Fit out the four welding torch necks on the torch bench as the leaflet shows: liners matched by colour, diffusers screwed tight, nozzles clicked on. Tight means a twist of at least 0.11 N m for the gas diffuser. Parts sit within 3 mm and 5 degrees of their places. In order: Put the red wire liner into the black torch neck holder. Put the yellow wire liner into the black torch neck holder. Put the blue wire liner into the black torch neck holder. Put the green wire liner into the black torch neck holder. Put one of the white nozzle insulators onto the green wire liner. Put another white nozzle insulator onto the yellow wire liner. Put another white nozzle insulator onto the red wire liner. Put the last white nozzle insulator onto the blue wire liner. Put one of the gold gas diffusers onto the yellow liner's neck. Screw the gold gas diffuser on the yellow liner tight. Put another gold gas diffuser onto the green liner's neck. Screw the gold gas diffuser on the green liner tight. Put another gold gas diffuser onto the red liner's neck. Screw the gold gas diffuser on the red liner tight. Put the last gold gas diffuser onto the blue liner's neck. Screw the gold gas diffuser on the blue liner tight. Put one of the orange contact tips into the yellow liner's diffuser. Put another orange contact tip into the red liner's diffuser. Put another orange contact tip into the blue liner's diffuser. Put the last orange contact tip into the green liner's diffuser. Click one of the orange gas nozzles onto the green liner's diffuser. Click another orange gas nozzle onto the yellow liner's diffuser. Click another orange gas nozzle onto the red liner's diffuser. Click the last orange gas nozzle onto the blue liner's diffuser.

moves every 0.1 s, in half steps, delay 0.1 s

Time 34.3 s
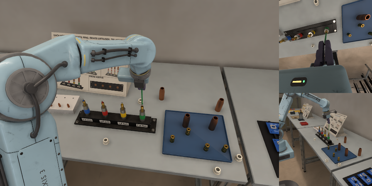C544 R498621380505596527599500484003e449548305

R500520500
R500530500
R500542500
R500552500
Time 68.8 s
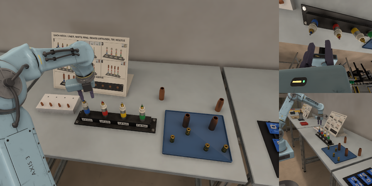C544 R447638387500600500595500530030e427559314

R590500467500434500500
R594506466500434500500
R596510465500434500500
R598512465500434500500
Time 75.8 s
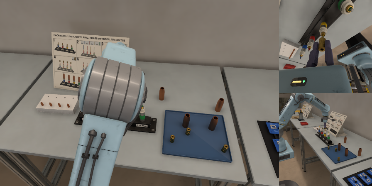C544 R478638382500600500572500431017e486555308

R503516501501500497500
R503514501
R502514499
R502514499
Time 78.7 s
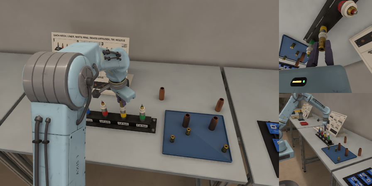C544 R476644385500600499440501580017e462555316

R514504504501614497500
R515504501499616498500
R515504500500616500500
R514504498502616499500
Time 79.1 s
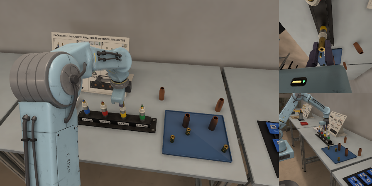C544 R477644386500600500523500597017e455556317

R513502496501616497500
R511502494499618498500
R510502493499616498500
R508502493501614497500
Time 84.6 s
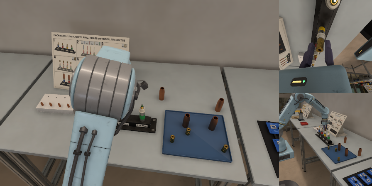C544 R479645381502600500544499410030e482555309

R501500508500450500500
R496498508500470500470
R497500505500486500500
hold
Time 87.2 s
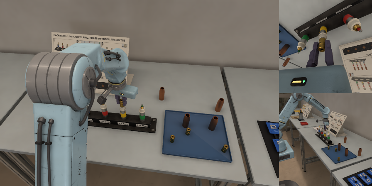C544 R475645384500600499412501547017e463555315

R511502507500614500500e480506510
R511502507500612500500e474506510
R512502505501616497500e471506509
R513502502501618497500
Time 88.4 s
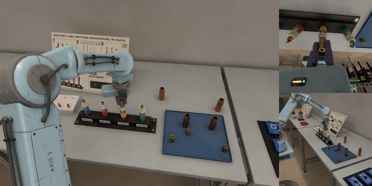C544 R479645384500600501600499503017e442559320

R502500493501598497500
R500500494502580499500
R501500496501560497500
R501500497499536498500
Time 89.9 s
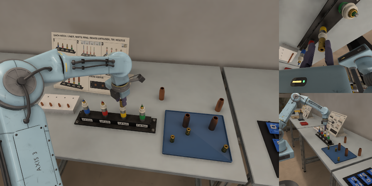C544 R478645382501600501572500430030e431564322

R500500500500498500500
R503500497500488500500
R509500495500476500500
R510500499500458500500
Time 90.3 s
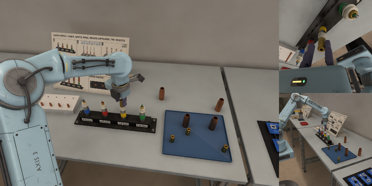C544 R479645382501600501576500435030e432564322

R506500505500438500500
R503500510498414501500
R504500511498398501500
R502500514500390500500
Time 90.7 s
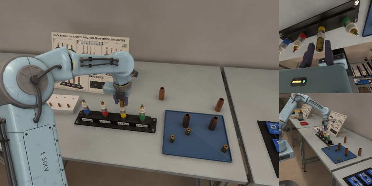C544 R480645383501600500599499484030e438561321

R498500513500390500500
R494500513498386501500
R494500513498388501500
R490500509500388500500
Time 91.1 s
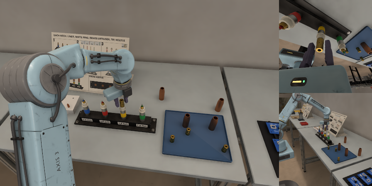C544 R480645386501600500578499563030e447559320

R488500508501386502500
R487500504499386503500
R488500502498390501500
R485500499500390500500
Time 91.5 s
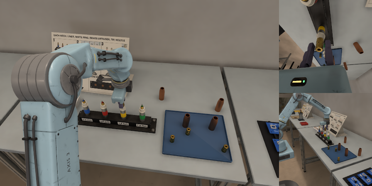C544 R477645387500600500504500600030e455557319

R486500496500388500500
R489500493500388500500
R491500492500386500500
R492500488498390501500
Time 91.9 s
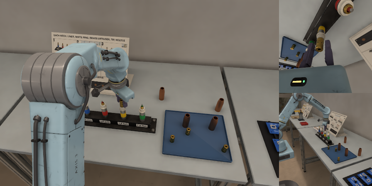C544 R475645386500600499427501569030e460556317

R494502487498388501500
R496500487500390500500
R500498485500388500500
R504500486500388500500
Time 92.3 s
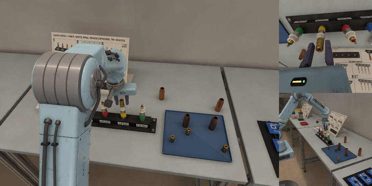C544 R474645383501600499401501490030e466555314

R507500489501390502500
R509500489499390503500
R510500491500392500500
R511500494500394500500
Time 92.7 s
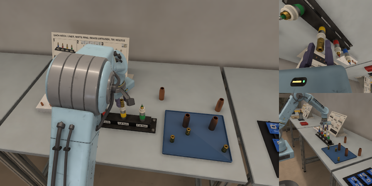C544 R475645381502600499441500419030e473554311

R513500496500394500500
R514500498501392502500
R513500502501392502500
R512500505500402500500
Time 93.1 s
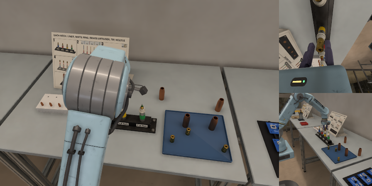C544 R478645380502600500518500402030e479554309

R508500506500418500500
R504500507500438500500
R499500509500460500470
R496500508500478500500
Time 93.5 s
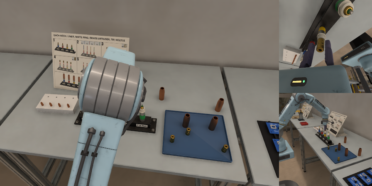C544 R480645382502600501568499426030e485556309

hold
hold
hold
hold
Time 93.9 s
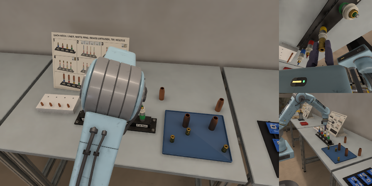C544 R479645382502600501572499431017e486557310

R499500498500518500500
R497500497500538500500
R497500497500562500500
R495500497500580500500
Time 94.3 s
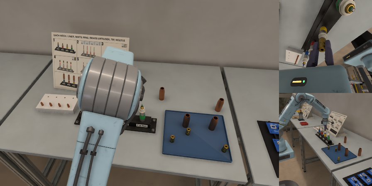C544 R479645382502600501557499418017e484556310

R493500498500594500500
R491500499500604500500
R490502501500608500500
R490502503500610500500
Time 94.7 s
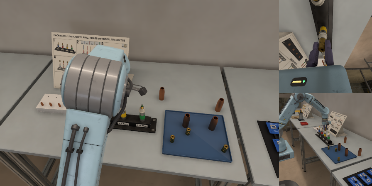C544 R477645382502600500488500401017e478555311

R491502505500610500500
R492502509499610498500
R495502510499610498500
R495502510500610500500
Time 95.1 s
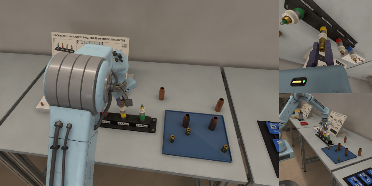C544 R476645382502600499418501443017e471554312

R497502511500608500500
R500502513500610500500
R502502512501612497500
R506502511501608497500
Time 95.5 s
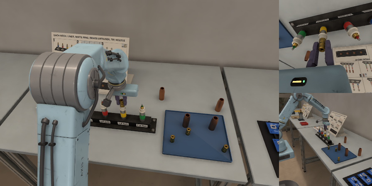C544 R475645384500600499403500524017e465555314

R507502510500608500500
R509502510500610500500e482506510
R511502507501612497500
R510502505501612497500
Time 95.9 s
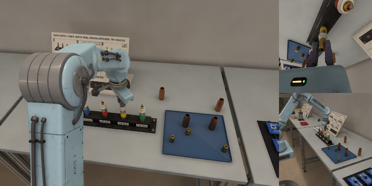C544 R476645385499600499452500588017e460556316

R511502503499608498500
R513502500500612500500
R512502498499612498500
R511502496501610497500
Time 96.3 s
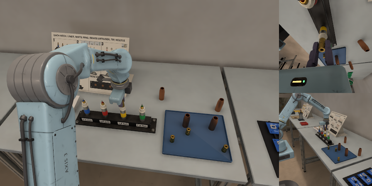C544 R477645386499600500534500594017e453557318

R509502495501610497500
R508502493500608500500
R506500492500610500500
R503500491501610497500
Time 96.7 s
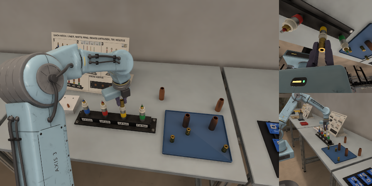C544 R479645385500600501592500539017e446558319

R501500491501602497500
R499500492499592498500
R500500494500572500500
R498500494500550500500
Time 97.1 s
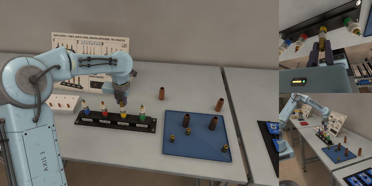C544 R479645383501600501594499466017e437561321

R499500496500526500500
hold
hold
R499500498499508498500
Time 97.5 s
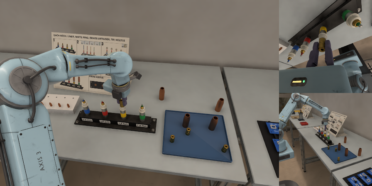C544 R479645383501600501587499450017e434563322

R499500498499518498500
R499500496500522500500
R499500496500522500500
R499500496500522500500
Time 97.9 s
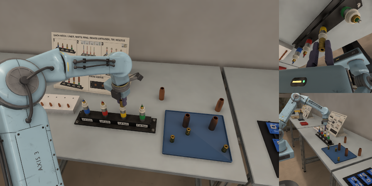C544 R479645383501600501579499439017e432564322

R499500496500522500500e475516508
R499500498500522500500e466524513
R499500498500520500500e466526513
R499500498499522498500e466528513
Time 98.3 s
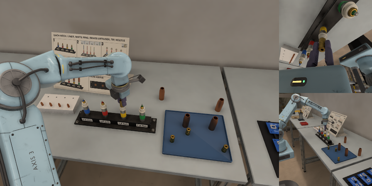C544 R478645382501600501568500427017e428567324

R497500499499522498500e467530515
R497500499500522500500e467532515
R497500499500522500500e469534514
R499500498500516500500
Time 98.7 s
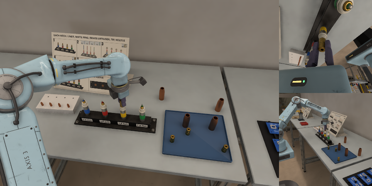C544 R478645382502600500555499416017e421573327

R499500498500510500500e485518507
R499500498500508500500e485518507
R499500498500508500500e489514506
R499500498500508500500e491512505
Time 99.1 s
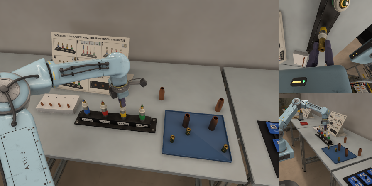C544 R478645382501600500548500412017e417578329

R499500498499508498500e491512505
R499500498499508498500e491512505
R500500500500508500500e491514505
R500500500500508500500e492516507
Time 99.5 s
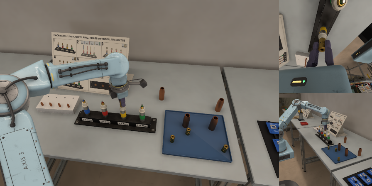C544 R478645382502600500543499410017e415580330

R500500500500508500500e492514507
R500500500500498500500e503494497
hold
hold
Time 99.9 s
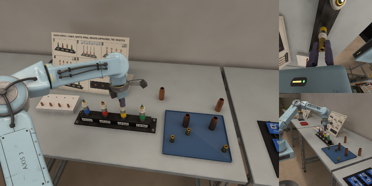C544 R478645382502600500542500409017e415582330

hold
hold
R500500500500506500500e495508504
R500500500500512500500e488520508
R500500500500514500500
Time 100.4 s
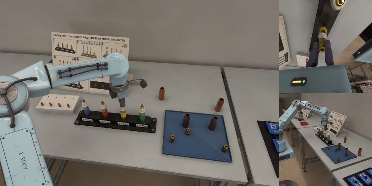C544 R478645382502600500541500409017e415582330

R500500500500514500500e488522508
R500500500500510500500
hold
hold
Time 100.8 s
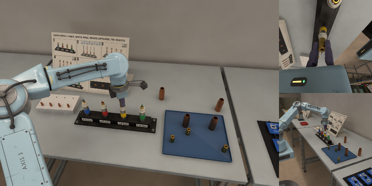C544 R477645382502600500533499406017e413586332

R500500500500508500500e493512504
R500500500500512500500e490520507
R500500500500514500500
R500500500500514500500e490524509
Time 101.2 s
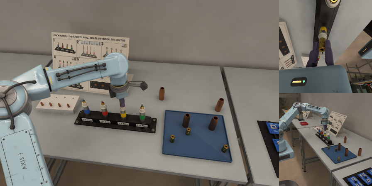C544 R477645382501600500529499404017e412588333

hold
hold
hold
R500500500499502498515
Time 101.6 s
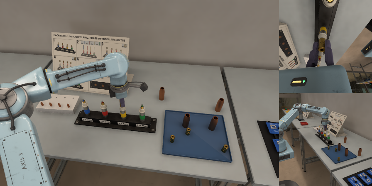C544 R477645382501600500524499403017e411591334

R500500500499502498510
hold
hold
hold
hold
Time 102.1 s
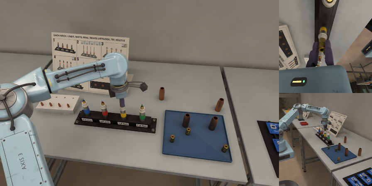C544 R477645382502600500523499403017e410591334

hold
hold
R500490500
R501474497e497500499
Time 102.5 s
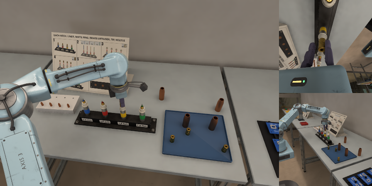C544 R477645382502600499523499403027e410591334

R508462493503488501500e503500501
R522460491501466502503e517486501
R544468486500450500500e537464497
R563482482500440500500e553450496
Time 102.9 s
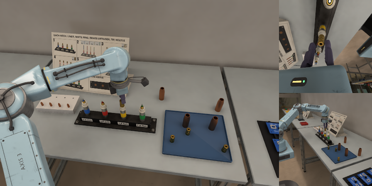C544 R479638380502600500534500406028e412590334

R576496476498434501500e571438492
R586504473498432501500e581438491
R590508471500432500500e584452494
R594512472501434502500
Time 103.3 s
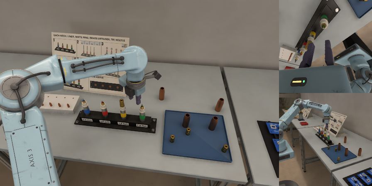C544 R496636375501600500574499433030e426577332

R598516471500434500500
R601518468500434500500
R595518470500436500500
R599520468500436500500
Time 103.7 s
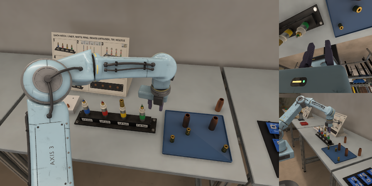C544 R517640369500600501597500478030e446571332

R601522468500434500500
R600524470500436500500
R596526472500436500500
R599528468500434500500
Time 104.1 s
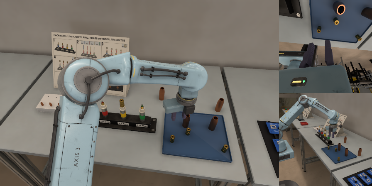C544 R541645362500600501595500532030e473570330

R597530469500434500500
R595532470500434500500
R591534471500434500500
R588536472499432498500
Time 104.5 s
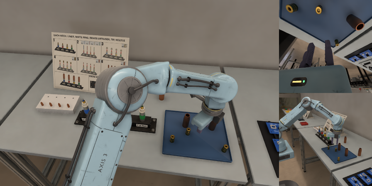C544 R560651356499600500572500569030e489573327

R578538475499434498500
R563538482502438499500
R546532485502450499500
R529526491499462498500
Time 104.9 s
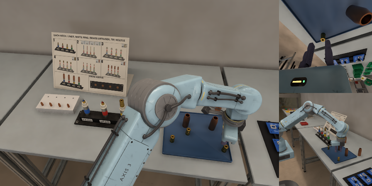C544 R577659350499600500530500595030e506580322

R514516498499478498500
R504506499500492500500
hold
R500500500500500500500
